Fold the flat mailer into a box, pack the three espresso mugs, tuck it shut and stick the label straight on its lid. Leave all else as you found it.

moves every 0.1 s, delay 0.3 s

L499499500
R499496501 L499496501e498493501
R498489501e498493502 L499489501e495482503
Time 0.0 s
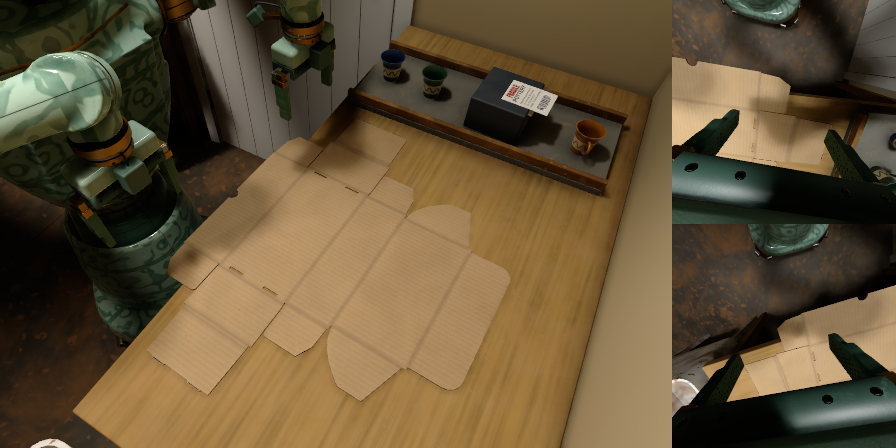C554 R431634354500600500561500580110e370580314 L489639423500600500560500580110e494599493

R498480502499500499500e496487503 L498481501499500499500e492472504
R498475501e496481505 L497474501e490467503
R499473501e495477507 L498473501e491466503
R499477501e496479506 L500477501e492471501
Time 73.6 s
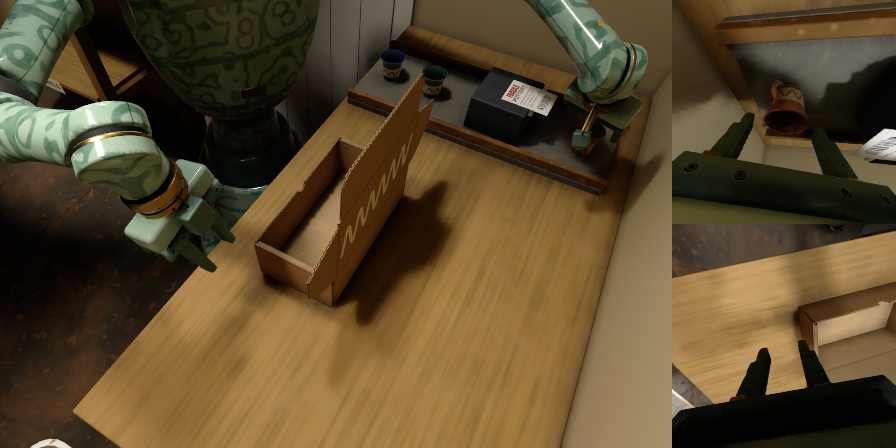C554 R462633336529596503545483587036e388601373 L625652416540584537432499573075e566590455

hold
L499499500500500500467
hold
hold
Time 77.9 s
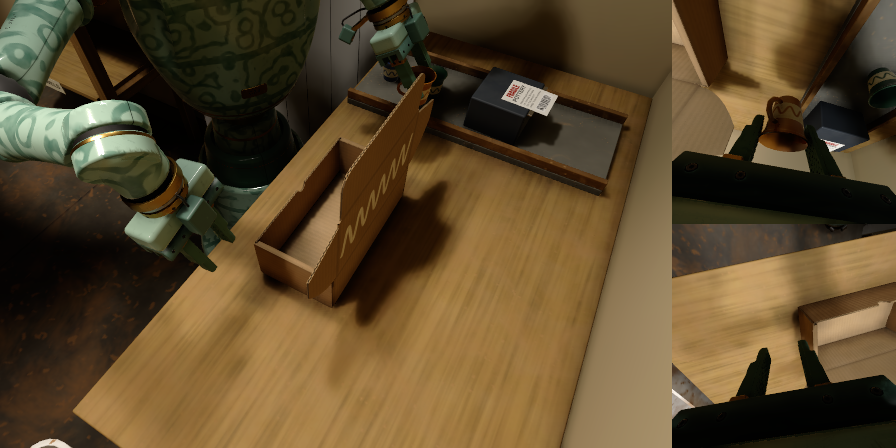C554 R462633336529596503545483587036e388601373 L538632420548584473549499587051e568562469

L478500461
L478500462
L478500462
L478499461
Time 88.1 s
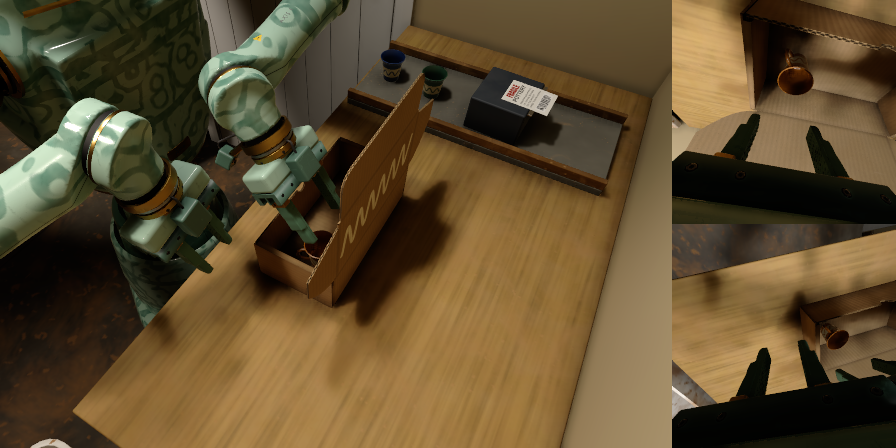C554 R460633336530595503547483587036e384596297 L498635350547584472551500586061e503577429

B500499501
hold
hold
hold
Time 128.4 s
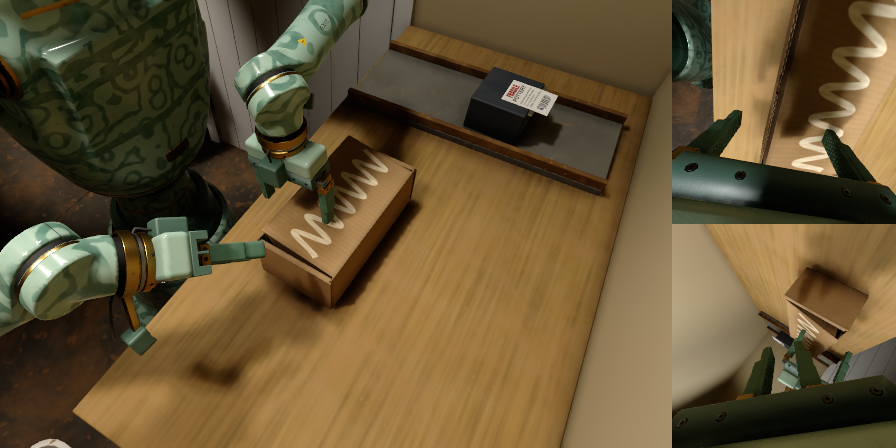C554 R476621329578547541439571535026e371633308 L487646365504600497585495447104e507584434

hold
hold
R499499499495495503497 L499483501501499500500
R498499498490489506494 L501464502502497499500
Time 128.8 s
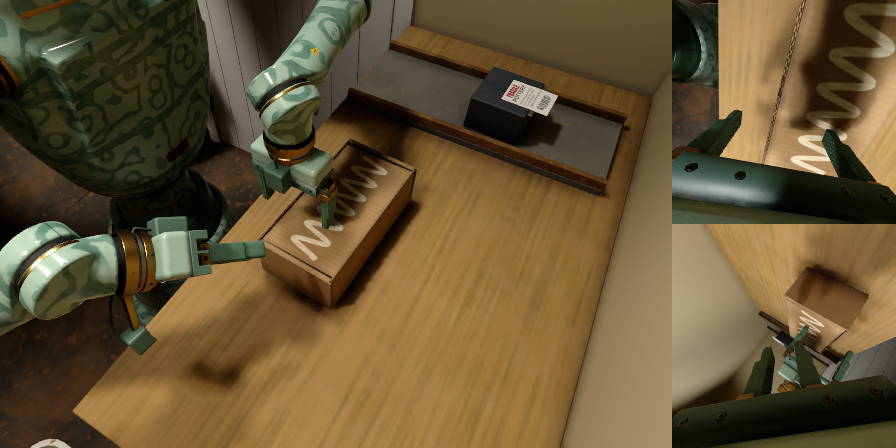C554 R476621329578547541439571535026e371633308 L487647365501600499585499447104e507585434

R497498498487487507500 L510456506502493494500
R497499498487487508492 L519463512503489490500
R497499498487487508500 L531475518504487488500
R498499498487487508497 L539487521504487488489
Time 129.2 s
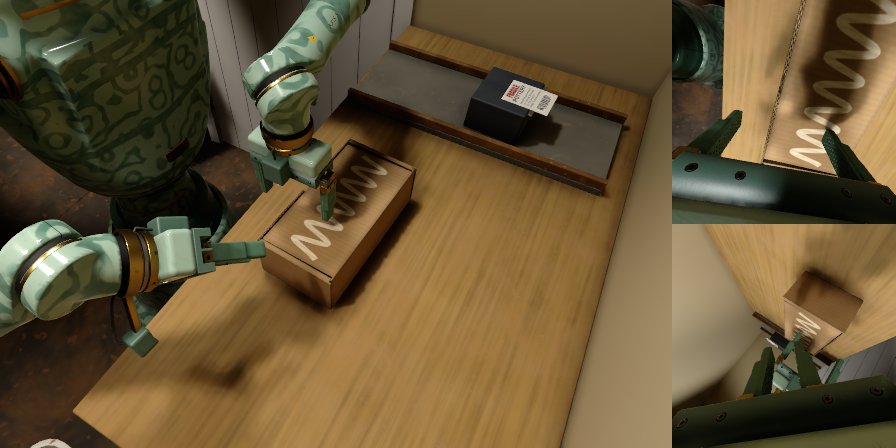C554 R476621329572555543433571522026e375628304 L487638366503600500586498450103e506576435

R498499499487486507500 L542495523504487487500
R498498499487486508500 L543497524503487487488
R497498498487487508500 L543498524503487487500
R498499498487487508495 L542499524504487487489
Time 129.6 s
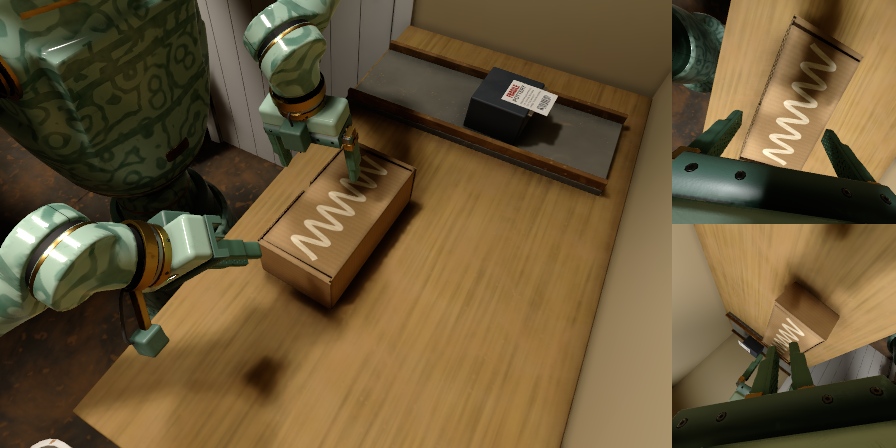C554 R475621328556570543424564495015e383620301 L501629373519598507593484466092e506567440

R498499498487487507500 L542499524504486487500
R498499499488487507500 L542498523503486487488
R497499499488487508500 L542498523503487487500
R497499499487487508497 L542499524504487487488
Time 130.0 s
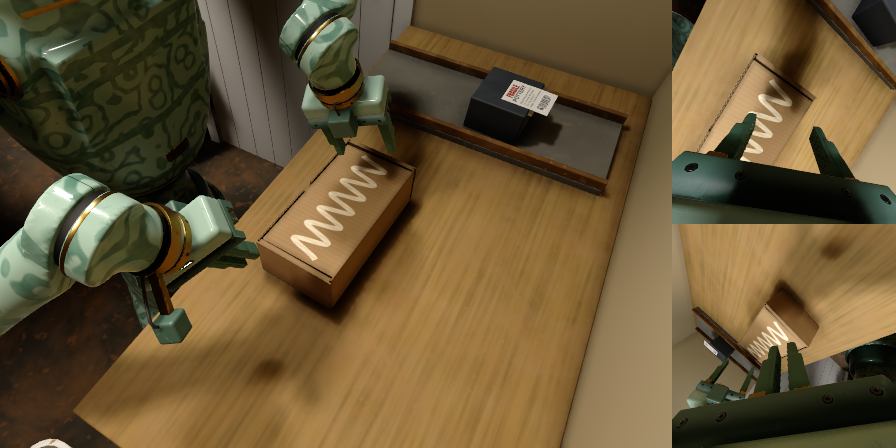C554 R474621327540583538421552468010e391612299 L518629383535592517593468482069e507564444

R498498498487487507500 L542499524504487487500
R498498498487487507500 L542498523503487487489
R497499499487487508500 L542498523503487487500
R497499499487487508495 L541499523503487487500
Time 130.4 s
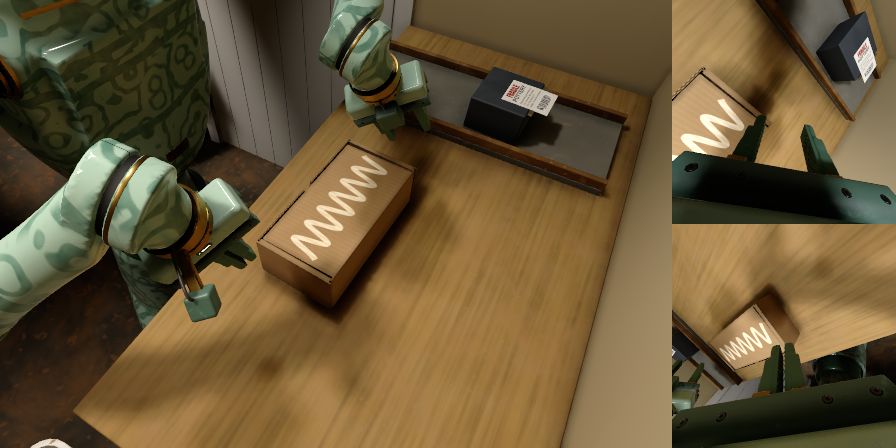C554 R473621327524593528424536445004e398604299 L536628393546584530588452498045e508563446

R498499499487487507500e512476502 L541499523504487487500
R498499499488488507500e507473501 L539499522503488488500
R498499499492492504500 L524499514502492492500
L509499505
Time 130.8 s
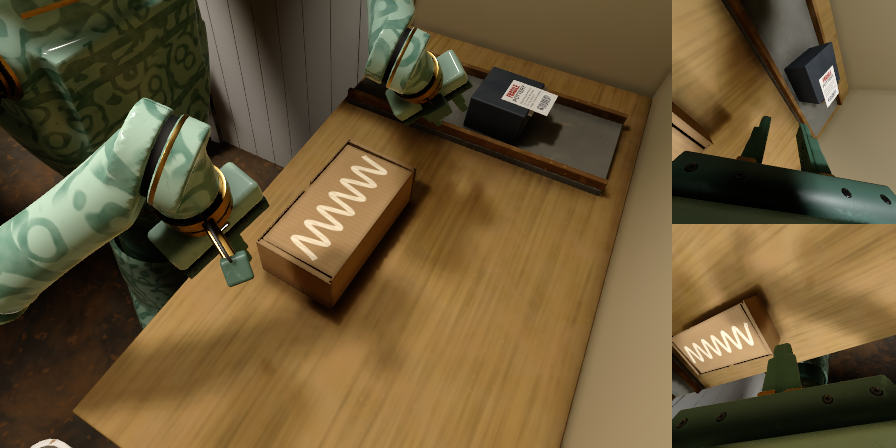C554 R472620326509599513434516427000e404596300 L554628403553573543577437512034e509566446

R499499500500500500500
hold
hold
L499500501
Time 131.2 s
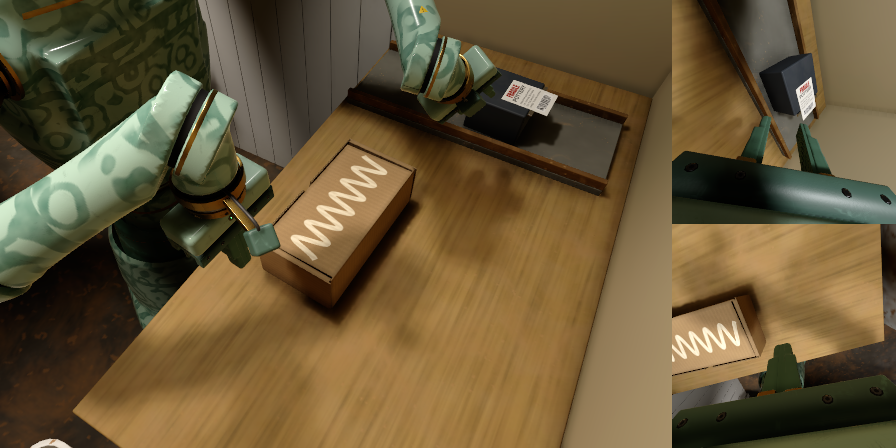C554 R472620325503600504441505420000e406591301 L563627408555566550569430517034e509569445

hold
L499499502
L500500505 B501499498
L500500510500499500500 B503497495
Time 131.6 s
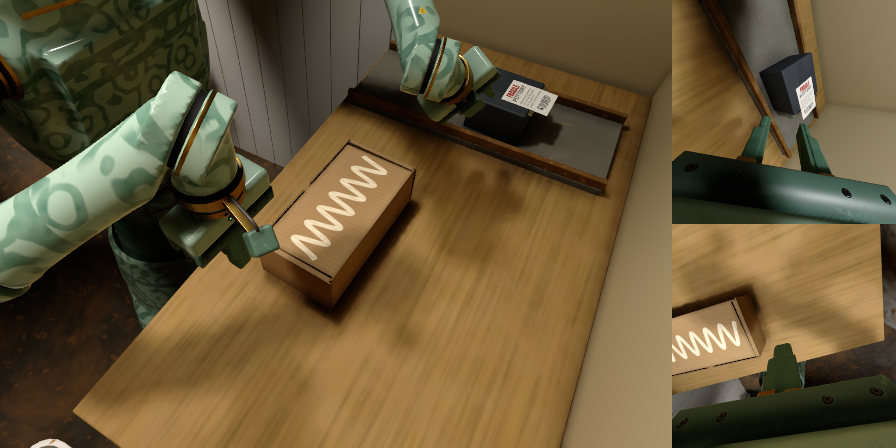C554 R472620325503600505440506420000e406591301 L563627408555566550569430517034e510569445

L500499515500498500500 B504496492
L500499519500498500500 B505494490
L501499524500498500500 B506493488
L501499529500497500500 B507492486
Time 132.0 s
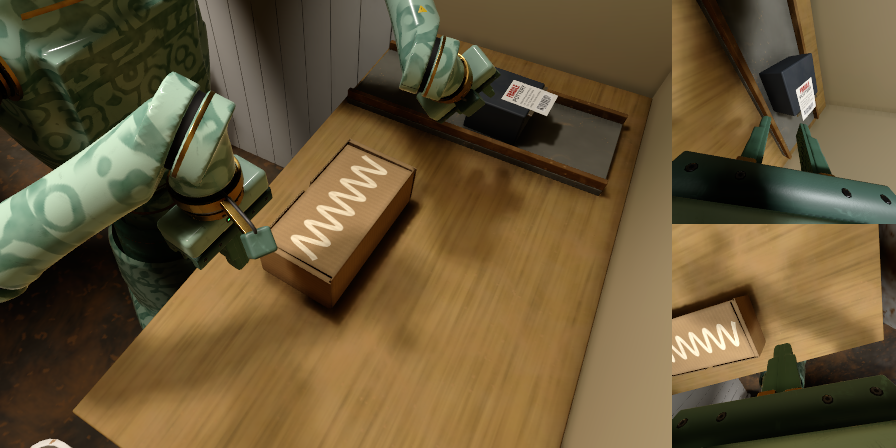C554 R471620324503600505440506421000e404591299 L563628408555567550569430517034e511567445

L500499532500496500500 B508491483
L500499535500496500500 B509490481
L500499538500496500500 B510489480
L501499541501495500500 B510488479
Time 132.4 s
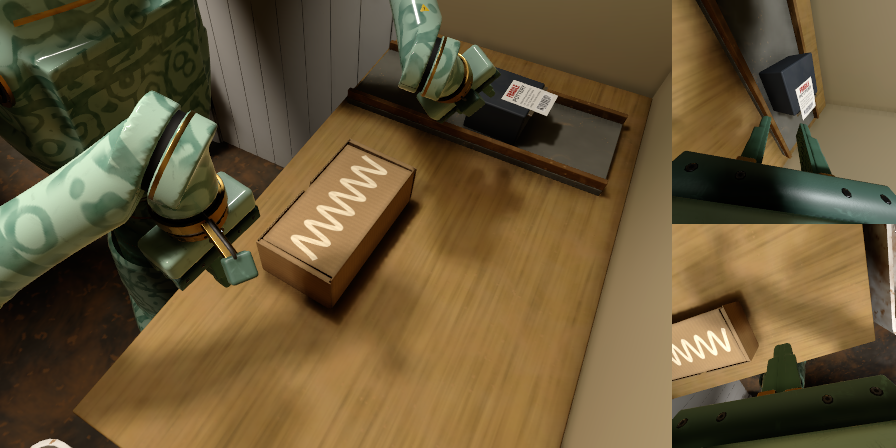C554 R467620317503600505437506423000e399591295 L563628409555567550569430517034e514564446

L501499543501495500500 B510488478
L501499543500495500500 B511488478
L501498544500495500500 B511487477
L501499544500495500500 B511487477
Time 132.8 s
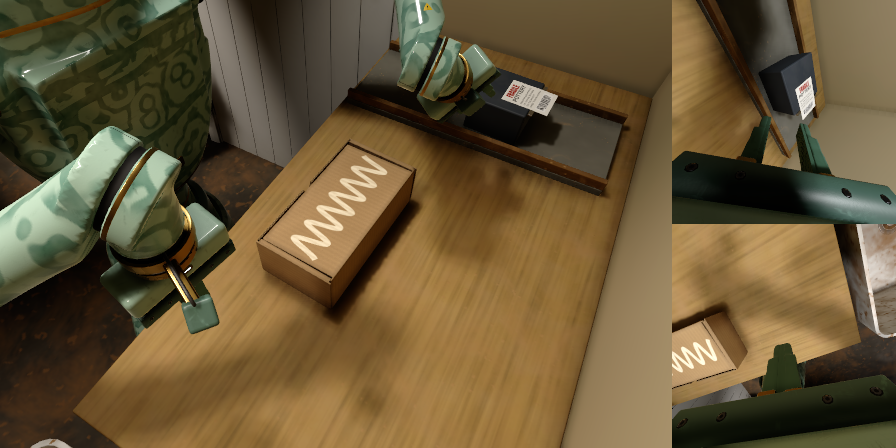C554 R461620306504600504432506427000e391591288 L563628408555566550569430517034e518561445

L500499543500495500500 B511487477
L500499543501495500500 B511488478
L501499541501496500500 B510489479
L501499539500496500500 B510489480
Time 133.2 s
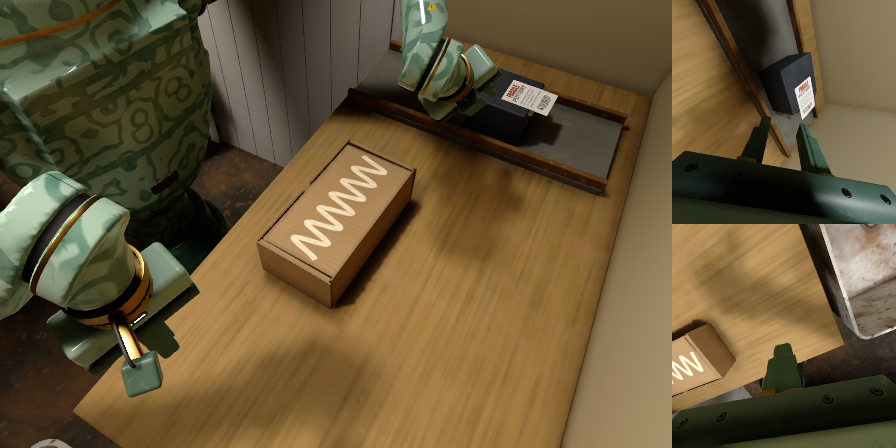C554 R453620295504600504427506432000e383591281 L563627408556567550569430517034e521560445

L501499536500496500500 B509490482
L501499532501496500500 B508491484
L501499529501497500500e499507525 B507492485
L501499525500497500500e499508523 B506493487
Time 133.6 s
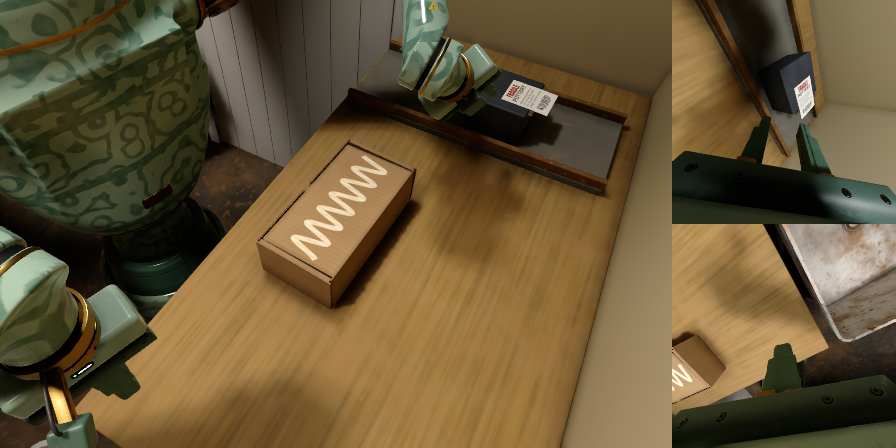C554 R445620285504600504423506436000e375591276 L563628408555567549569430517034e522561446

L500499519e500510518 B505494490
L500500515500498500500e500508514 B504495492
L500500510e500506509 B503497495
L500500506 B501499497
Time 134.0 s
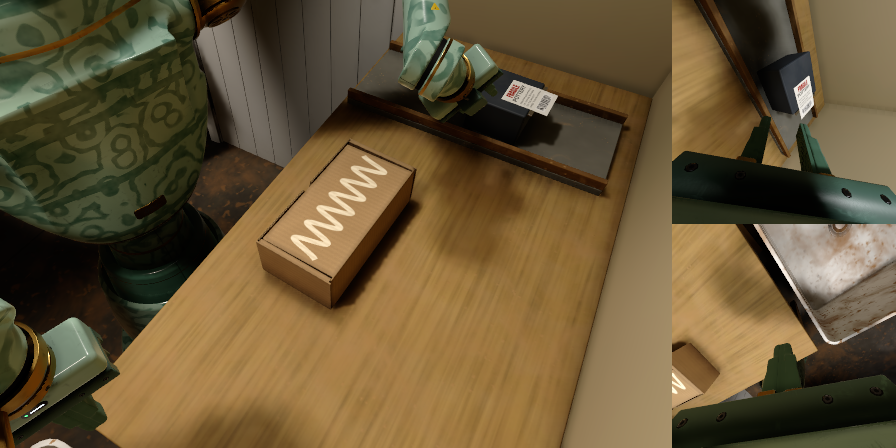C554 R440620279504600504421506439000e369591273 L563627408555567550569430517034e523564447

hold
hold
hold
hold
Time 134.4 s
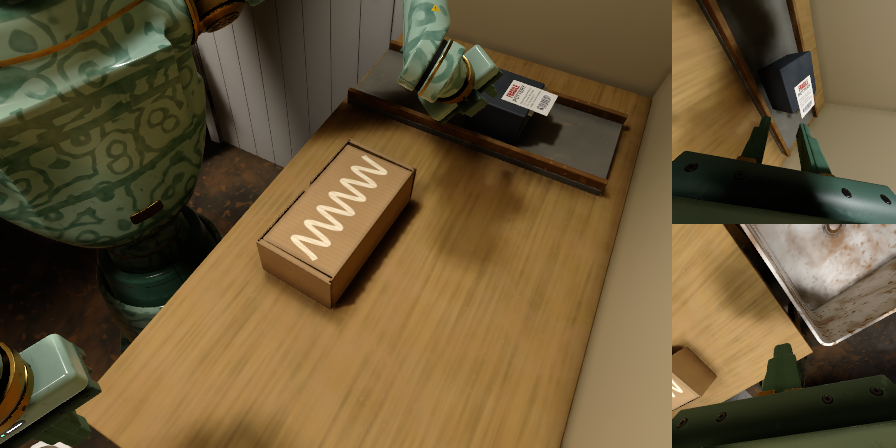C554 R438620277504600504420506440000e368591272 L563628407555567550570430517034e523566447

hold
hold
L511501503501495495500e503504492
L523503505502489490500e506508485
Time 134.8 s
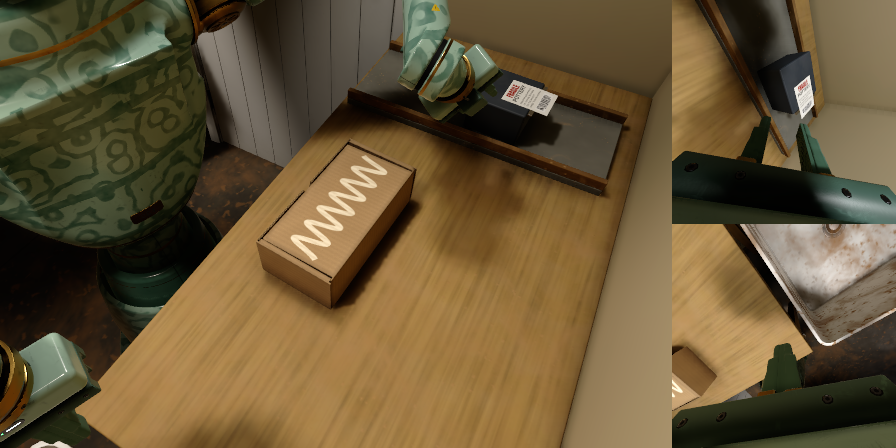C554 R438620277504600504420506440000e368591272 L563628408555567550569430517034e523566447

L529505506503487487500e508514481
L529505506503487487500e508517482
L528505507503487487500e508520482
Re499500500 L528504507503487487500e507521481
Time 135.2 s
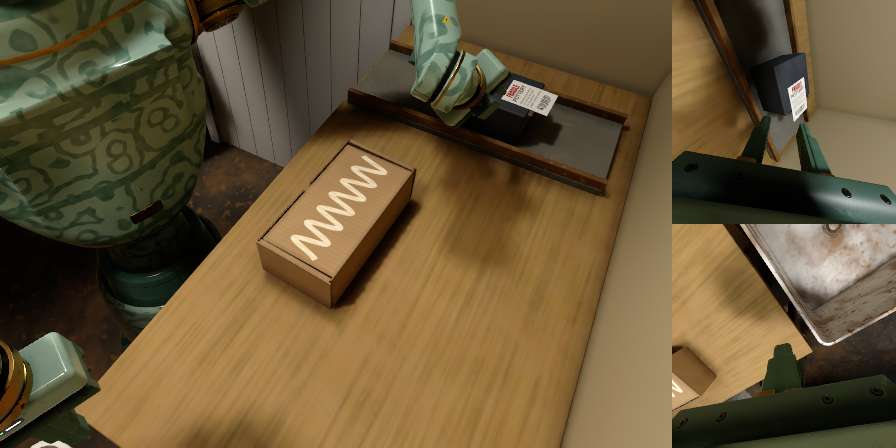C554 R438620277504600504420506440000e368591272 L571629409556559559559422522034e525569442

L528505507503487487500e506522479
L528505506503487487500e505522476
L528505507503487487500e504522473
L526504506503488488500e502523475
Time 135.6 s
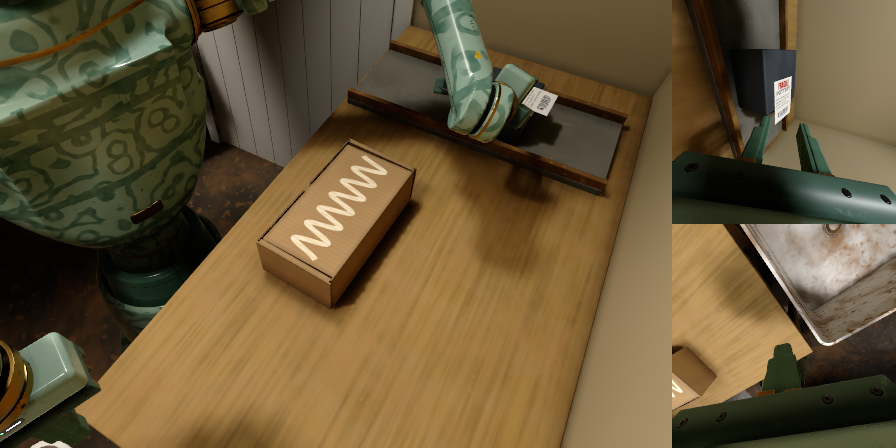C554 R438620277504600503420506440000e367591272 L582631412552546572539412528034e528577434

L517502504502493492500e501516484
Le501508494
hold
hold
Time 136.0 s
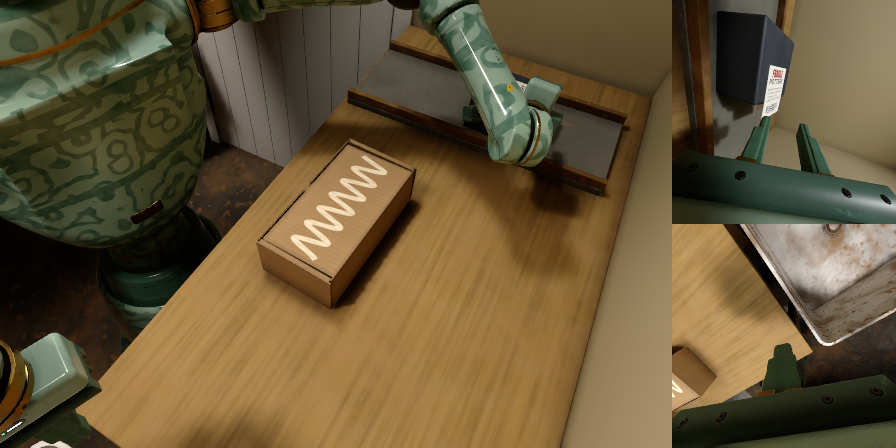C554 R438620277504600504420506440000e368591272 L593633415546535582520406529034e529586424

L503511497505500497500
L507522496509500494500
L510525500512500492500
L512520508511500492500e496533485
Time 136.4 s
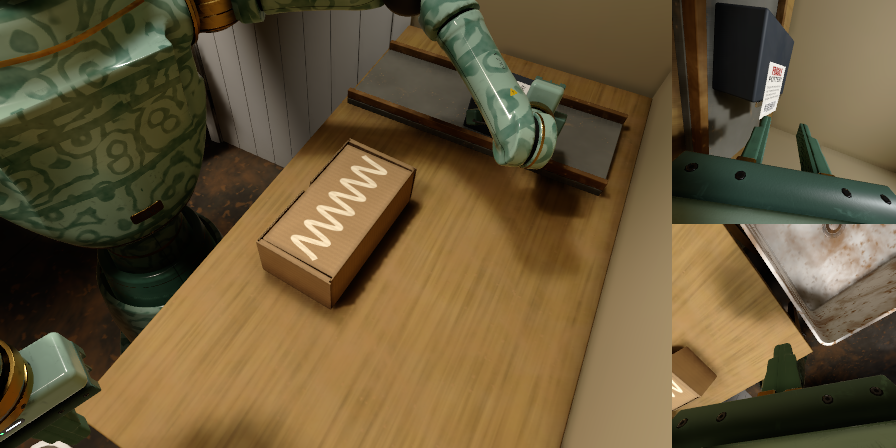C554 R438620277504600503420506440000e368591272 L593634415547532583518405527034e529587423

L513513517509501494500
L513507523506501496500
L514502525e501510512
L513502524501500499500
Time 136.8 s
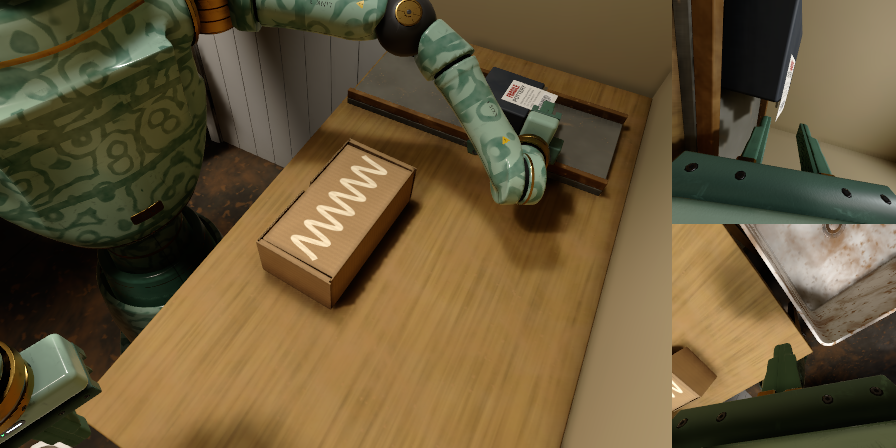C554 R438620277504600504420506440000e368591272 L598642417549514586508401511034e528600415

L508501515
hold
hold
L499499500
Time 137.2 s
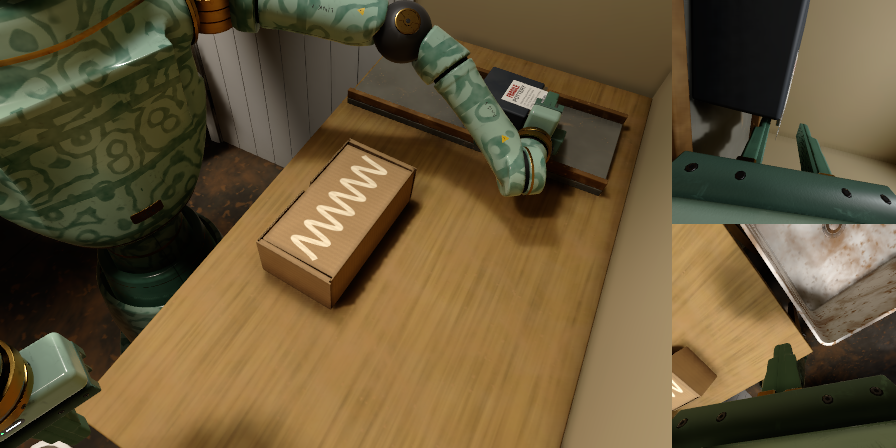C554 R438620277504600504420506440000e368591272 L603644426549510586506401508034e528603419

L500499501500500500496
hold
L499500500500500500496
L499500500
